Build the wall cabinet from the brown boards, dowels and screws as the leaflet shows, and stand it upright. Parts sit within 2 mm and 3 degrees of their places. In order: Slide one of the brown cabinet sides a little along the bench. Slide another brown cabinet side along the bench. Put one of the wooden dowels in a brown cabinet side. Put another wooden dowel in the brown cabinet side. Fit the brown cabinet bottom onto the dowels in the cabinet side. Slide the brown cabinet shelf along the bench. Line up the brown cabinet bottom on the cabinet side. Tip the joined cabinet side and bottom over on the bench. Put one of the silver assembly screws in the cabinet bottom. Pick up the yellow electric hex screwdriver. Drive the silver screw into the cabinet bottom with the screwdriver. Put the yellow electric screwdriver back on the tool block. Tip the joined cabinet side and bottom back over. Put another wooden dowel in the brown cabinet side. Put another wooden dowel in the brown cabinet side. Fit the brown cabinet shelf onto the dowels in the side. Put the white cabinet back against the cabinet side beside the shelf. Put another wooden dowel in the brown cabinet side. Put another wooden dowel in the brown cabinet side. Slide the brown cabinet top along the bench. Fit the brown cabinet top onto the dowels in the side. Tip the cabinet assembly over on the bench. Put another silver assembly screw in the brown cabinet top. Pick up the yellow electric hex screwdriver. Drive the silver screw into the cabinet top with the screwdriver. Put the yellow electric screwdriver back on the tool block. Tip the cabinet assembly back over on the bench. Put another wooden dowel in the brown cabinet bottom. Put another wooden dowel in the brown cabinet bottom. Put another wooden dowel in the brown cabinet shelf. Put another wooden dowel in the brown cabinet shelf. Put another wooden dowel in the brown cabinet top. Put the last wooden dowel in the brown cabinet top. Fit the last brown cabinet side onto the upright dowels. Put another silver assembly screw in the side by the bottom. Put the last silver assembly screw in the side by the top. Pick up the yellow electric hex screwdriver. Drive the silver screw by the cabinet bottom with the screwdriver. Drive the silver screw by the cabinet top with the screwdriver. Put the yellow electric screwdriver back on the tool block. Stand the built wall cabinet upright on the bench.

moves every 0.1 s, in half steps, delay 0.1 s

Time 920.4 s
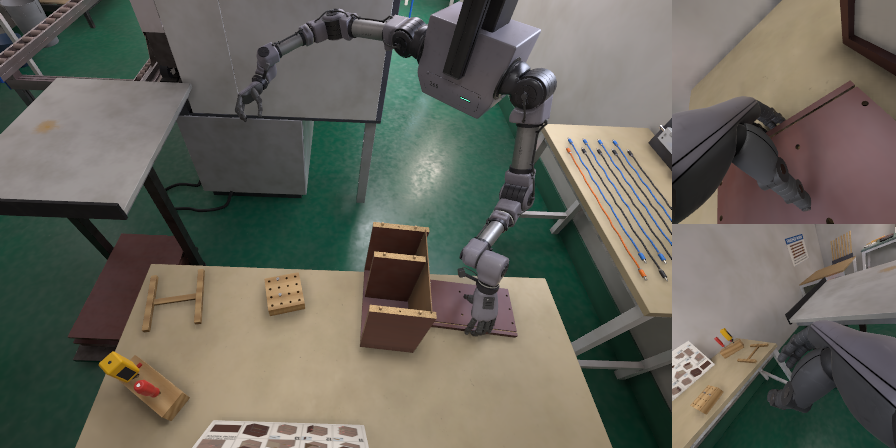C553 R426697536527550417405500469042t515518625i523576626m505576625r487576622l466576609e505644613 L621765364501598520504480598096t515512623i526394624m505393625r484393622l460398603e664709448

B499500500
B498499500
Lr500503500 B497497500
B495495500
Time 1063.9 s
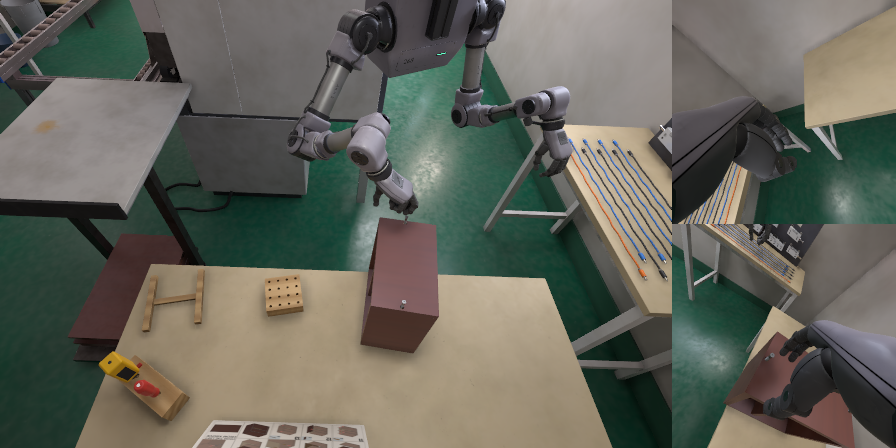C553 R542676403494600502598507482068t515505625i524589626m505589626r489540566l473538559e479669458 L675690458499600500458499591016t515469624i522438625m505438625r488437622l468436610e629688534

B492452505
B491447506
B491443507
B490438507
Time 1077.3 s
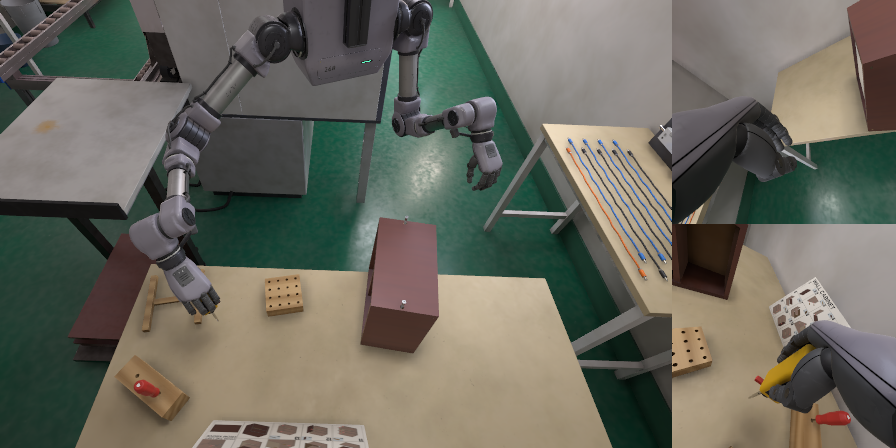C553 R423706348500600501571501430034t515523624i523572625m505573626r487572622l468566609e403651443 L618690442499600500459499591016t515469624i522438625m505438625r488437622l468436610e574689518

R500500500 L500502500
R500510500e500512500 L500512500e500512500
R500524500e500526500 L500526500e500526500
R500528500e498532499 L500532500e500534497
R498520499e498524499 L500522500e501524498
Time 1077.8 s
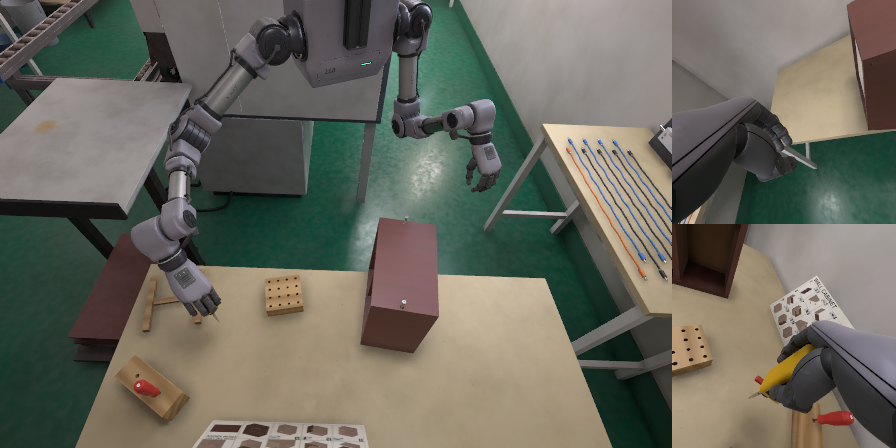C553 R424710348500600501571501430034t515523624i523572625m505573626r487572622l468566609e403656444 L618694442499600500459499591016t515469624i522438625m505438625r488437622l468436610e574693519

hold
hold
hold
hold
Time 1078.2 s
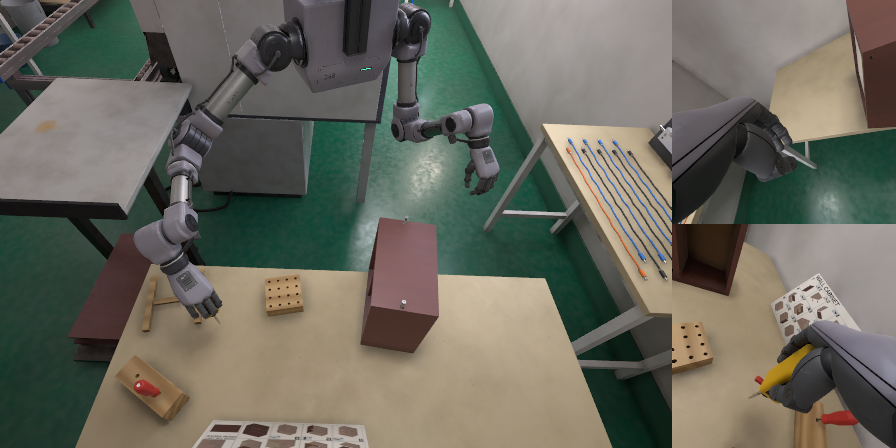C553 R423712348500600501571501430034t515523624i523572625m505573626r487572622l468566609e403657443 L618696442499600500459499591016t515469624i522438625m505438625r488437622l468436610e574694518

hold
R524484499 L490498484497508500500
R549468497 L477496468493518502500
R570454494500498500500 L470492454490526502500
R583448494 L466492448489532504500
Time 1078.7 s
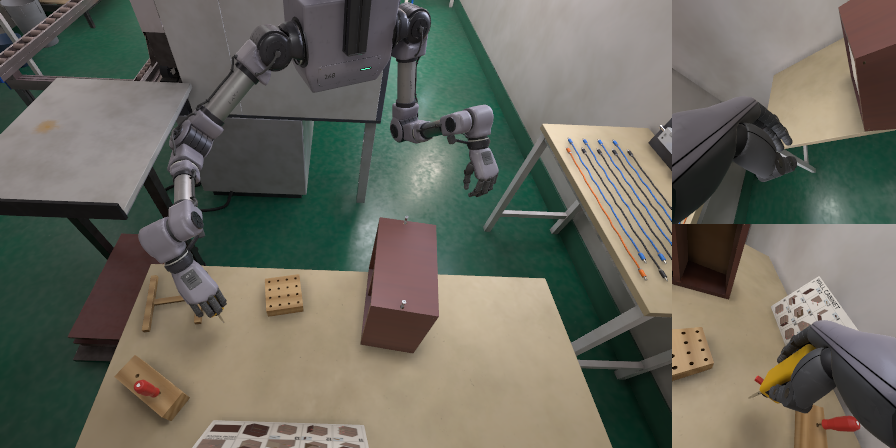C553 R430707348499600501571501430034t515523624i523572625m505573626r487572622l468566609e405659443 L615695438498600497467502594016t515469624i522438625m505438625r488437622l468436610e572694515

R589446494500498500500 L464490444488532505500
R590446495500498500500 L464490444488532505500
R588446495500498500500 L464490444489532504500
R588446495500498500500 L464492444489534504500
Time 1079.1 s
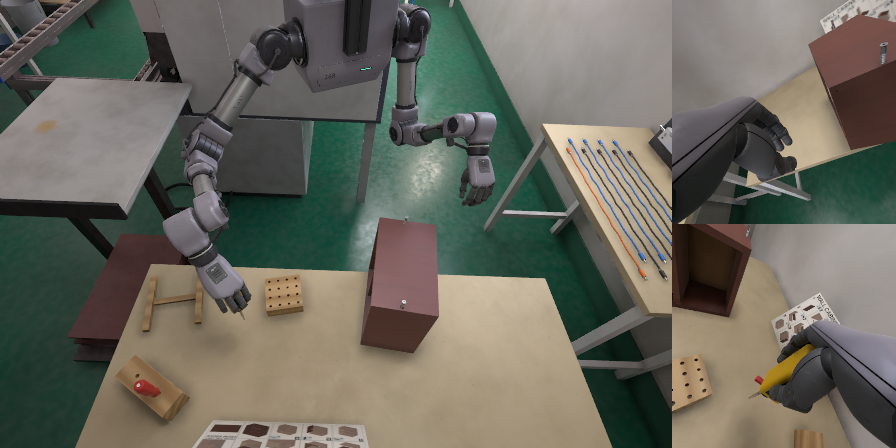C553 R449696347499600501572501431034t515523624i523572625m505573626r487572622l468566609e415665438 L607693426493599490490509599016t515469624i522438625m505438625r488437622l468436610e571692507

R589446494500496500500 L464490444488534505500
R589446494 L465490445488532505500
R588446495 L464492446486532504500
R588446495500498500500 L463492445486532504500
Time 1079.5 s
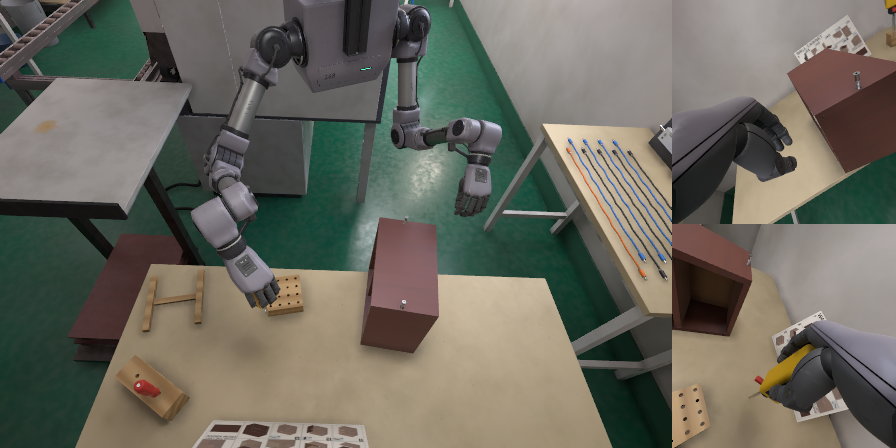C553 R468685345499600501574501432034t515523624i523572625m505573626r487572622l468566609e433669430 L599691414487598485515517597016t515469624i522438625m505438625r488437622l468436610e571689500

R588446495 L464490444488532505500
R589444494500498500500 L465490442489534504500
R586446494500498500500 L467490443489532504500
R588446495m500479492r501490497 L464492444488532505500
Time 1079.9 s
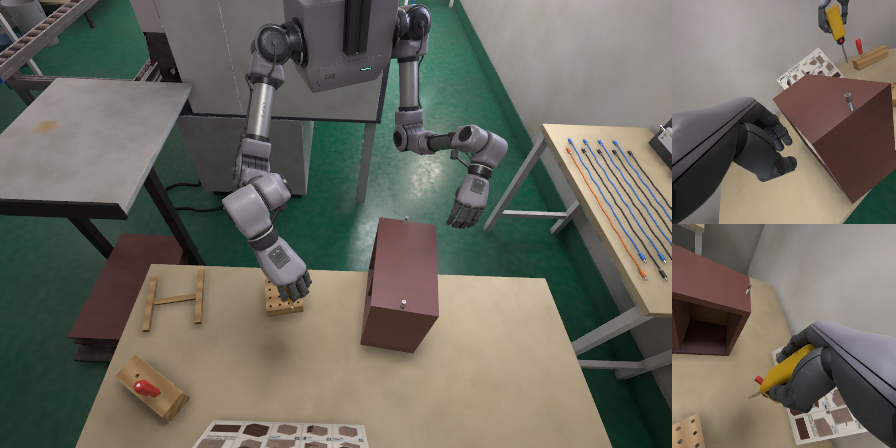C553 R487674344499600501574501433034t515523624i523572625m505573626r487572622l468566609e455668423 L591689401480596480538526589016t515469624i522438625m505438625r488437622l468436610e573684490

R588448495500498500500 L465492445488532505500
R588446495500496500500 L465492445489532504500
R588446495 L464490444487532503500
R588444495500498500500 L464490444486532504500
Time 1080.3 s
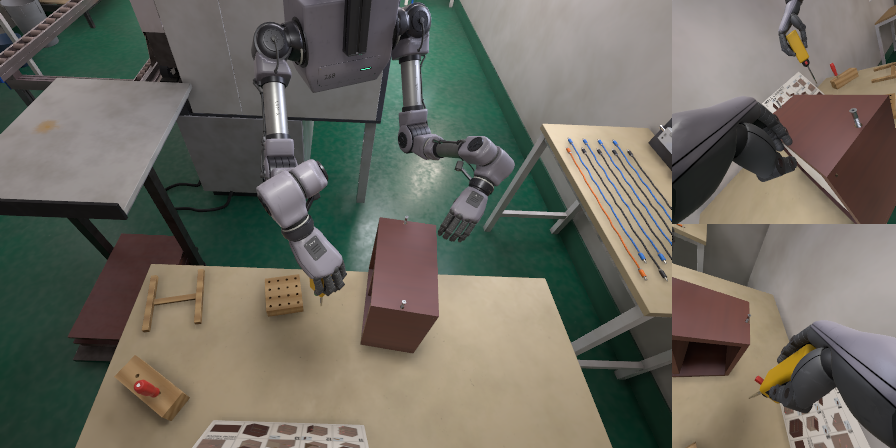C553 R505663343499600502576502435034t515523624i523572625m505573626r487572622l468566609e476661419 L582687389472594478557534575016t515469624i522438625m505438625r488437622l468436610e575677480

R586446494 L465490445488532505500
R588446495498498499500 L465490442489532504500
R590444495 L465490442489532504500
R588446495500498500500 L467492446489532504500
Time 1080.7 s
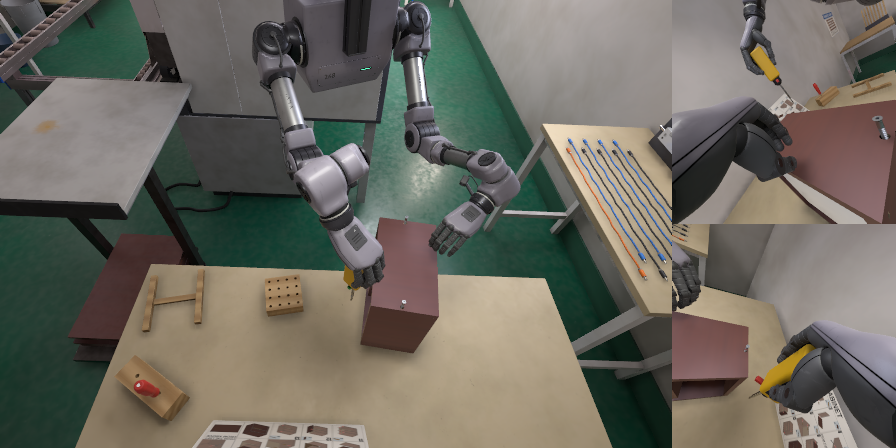C553 R524652342500600501576501435034t515523624i523572625m505573626r487572622l468566609e493649417 L574685377464591478572542556016t515469624i522438625m505438625r488437622l468436610e578665468

R588446495 L472494453490526502500
R585448495500498500500 L480494465493518502500
R579458496 L489498483496510502500
R571476497498498499500
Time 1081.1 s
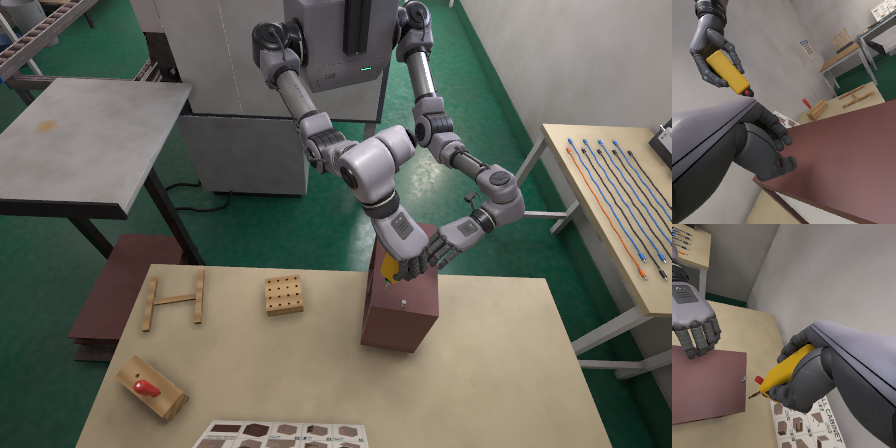C553 R543641341499600502577502437034t515523624i523572625m505573626r487572622l468566609e505635417 L568684368458588480579547540016t515469624i522438625m505438625r488437622l468436610e580651459

R543500499
R516516500
R501516498500500500500
R498504499
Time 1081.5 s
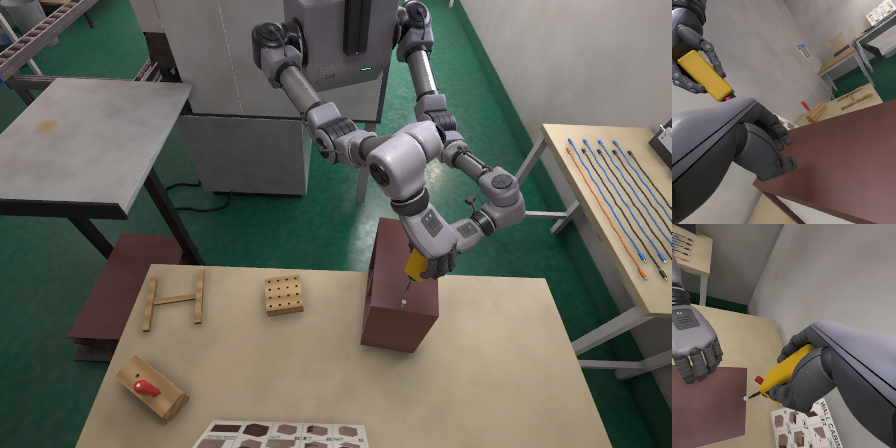C553 R550642340500600502578501437034t515523624i523572625m505573626r487572622l468566609e507633418 L568684368458588480579547539016t515469624i522438625m505438625r488437622l468436610e580652459

R498498499
hold
hold
hold
hold
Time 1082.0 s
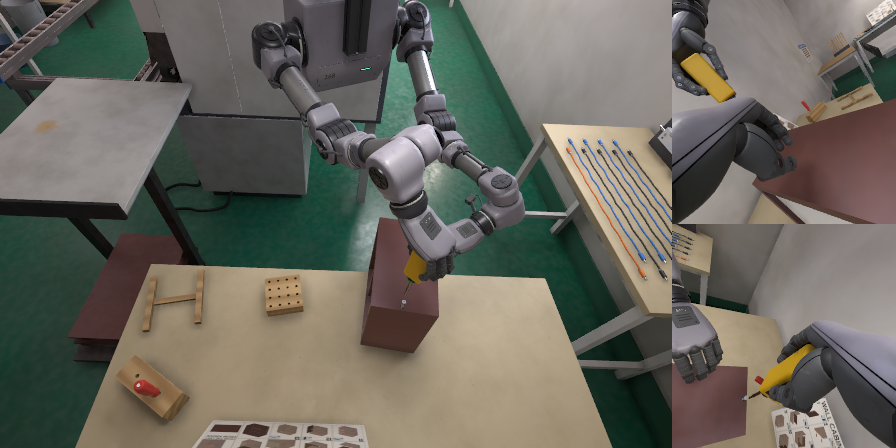C553 R550642340500600502578502437034t515523624i523572625m505573626r487572622l468566609e507633418 L568684368458588480579547539016t515469624i522438625m505438625r488437622l468436610e580652459

hold
L500516500
L500530500
L502536501
L502530501498502499500
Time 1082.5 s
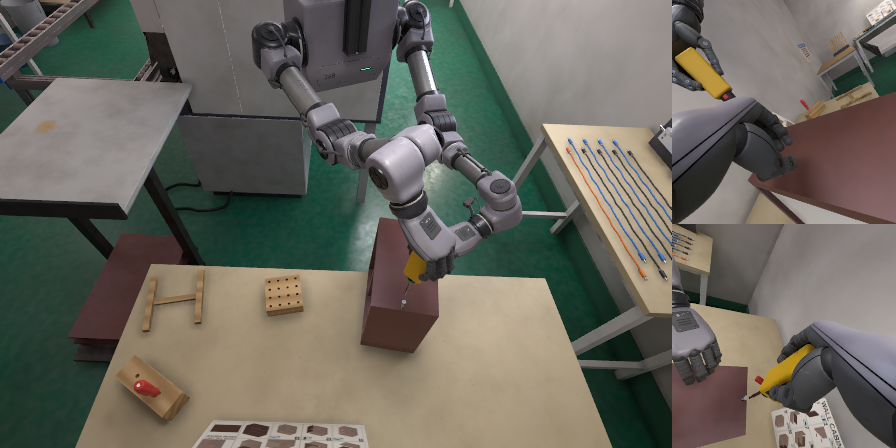C553 R550642340500600502578502437034t515523624i523572625m505573626r487572622l468566609e507633418 L568689368458588480579547539016t515469624i522438625m505438625r488437622l468436610e581651459

L500522500
L500514500
L500510500
L499512502
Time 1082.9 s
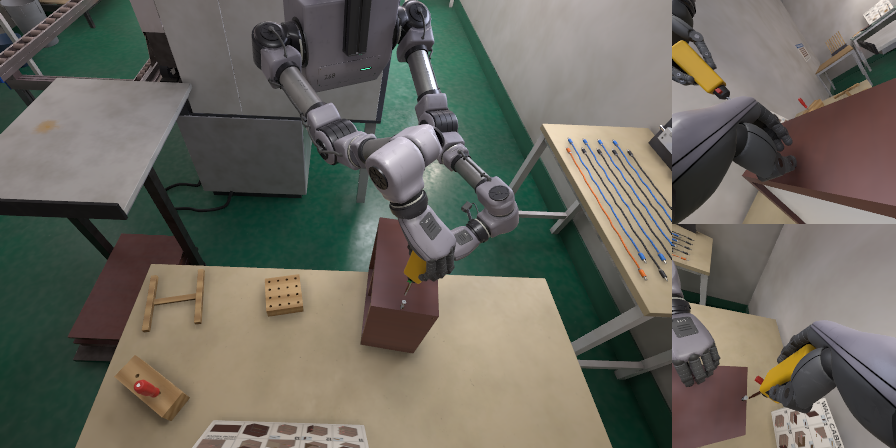C553 R550642340500600502578501437034t515523624i523572625m505573626r487572622l468566609e507633418 L569692369458588479580547538014t516467624i522438625m505438625r488437622l468436610e581650459

L497516503
L496518505t499504501
L493518505t499506502
L492518506t499508503
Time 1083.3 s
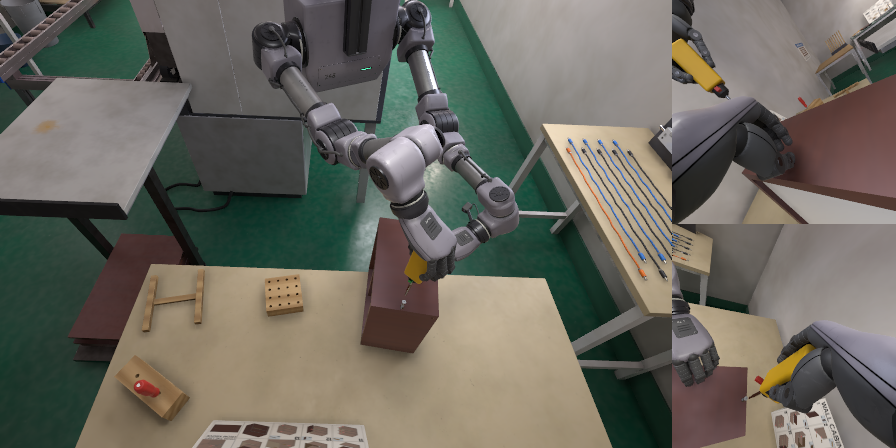C553 R551642340500600502578501437034t515523624i523572625m505573626r487572622l468566609e507633418 L569693369458589479580547538010t516463622i522438625m505438625r488437622l468436610e582651459

Lt499510503
Rt509555469r500490497 Lt499513503
L492516504t499514503
Lt499516504
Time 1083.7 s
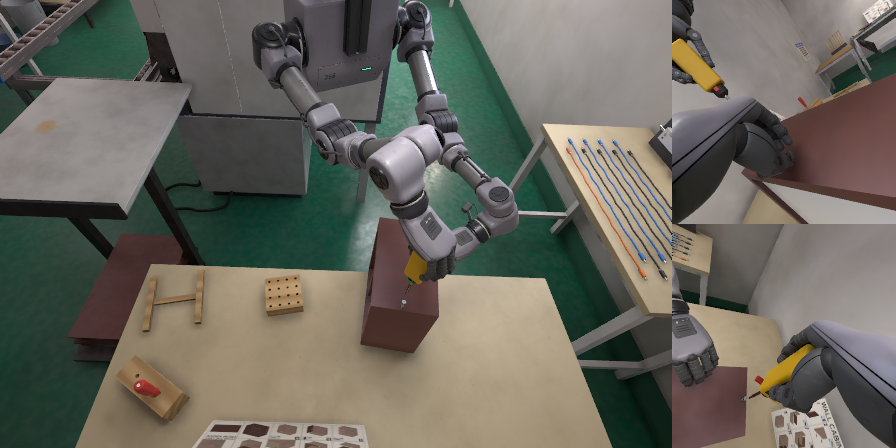C553 R550642340500600502578501437034t516523624i523572625m505572626r487571622l468566609e507633418 L569693369458588479580547538009t515462622i522438625m505438625r488437622l468436610e581651459

Lt499517504
R499500502 Lt498518504
R500508500 Lt498519503
R500518500 Lt498520503
R503528500 Lt498521503
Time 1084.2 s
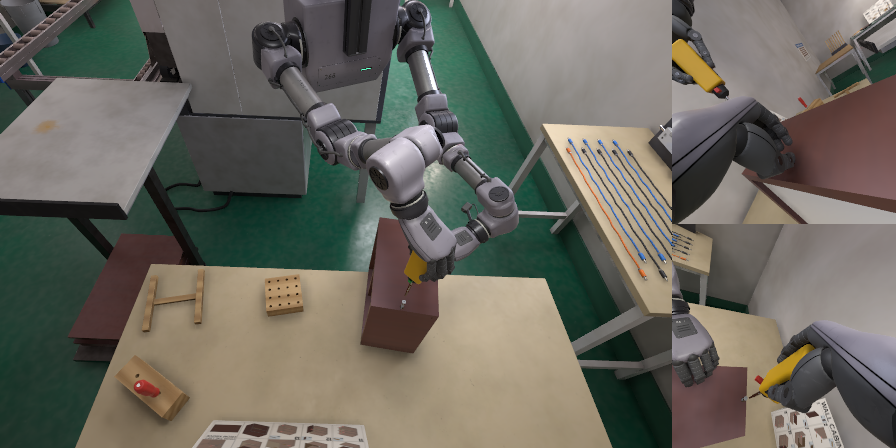C553 R551643340500600502578501437034t516523624i523572625m505572626r487571621l468566609e507634418 L569693368458588479580547538011t516463623i522438625m505438625r488437622l468436610e581651459

R503530500 Lt498521503
R503524500 Lt497522504
R500516500 Lt497523504
R500510500
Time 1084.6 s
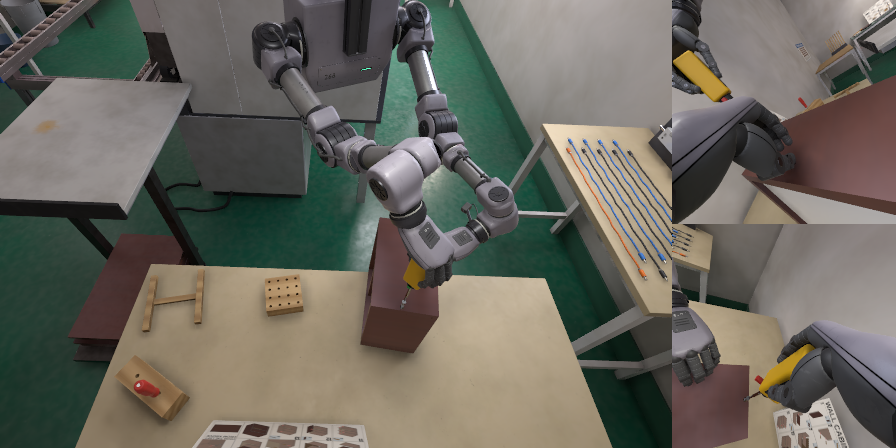C553 R551649340500600502578501437034t516523624i523572625m505572626r487571621l468566609e507637419 L569693368458588479580547538012t516465623i522438625m505438625r488437622l468436610e581651459

R499506502t506555469 L496522507t497524503
R497504503 Lt497525502
R497504503
R497506503 Lt496526502
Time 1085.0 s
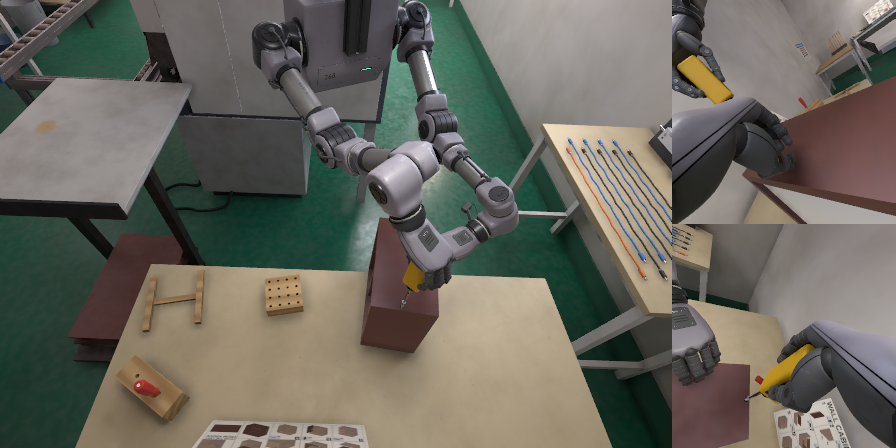C553 R551650340500600502578501437034t516523624i523572625m505572626r487571621l468566609e507638419 L569692368458588479580547538013t516465624i522438625m505438625r488437622l468436610e581651459

R499508504 Lt496526502
Lt496526503
R498510506 Lt496526503
R498512506 Lt496527503
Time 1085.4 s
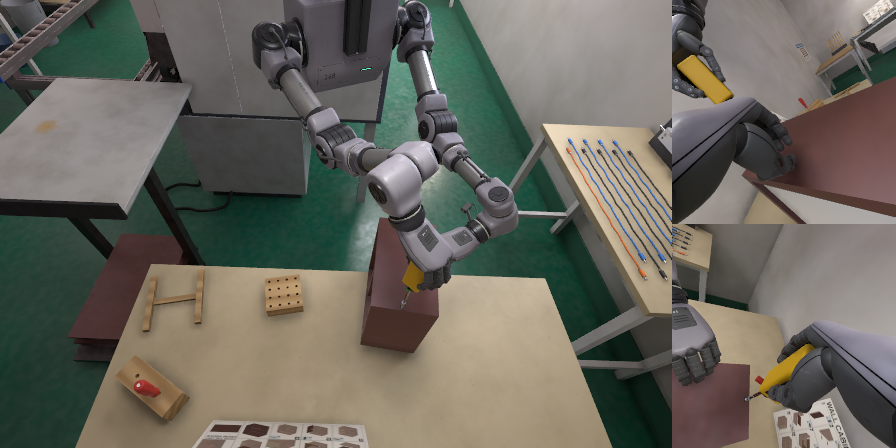C553 R551650340500600501578501437034t515523624i523572625m505572625r487571621l468566609e507638420 L568692368458588479580547538013t516466623i522438625m505438625r488437622l468436610e581651459

R498514506 Lt495527502
R498516506
hold
R498516506
